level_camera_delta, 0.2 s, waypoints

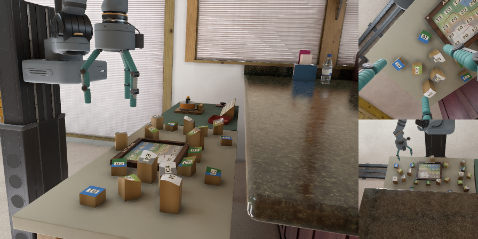R -164 130 721, 0 100 1, 22 -1 97, 128. Base. Camera 361, 1 23 97, 100 -4 0

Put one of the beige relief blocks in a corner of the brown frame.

R501499503499500500500 B500502500
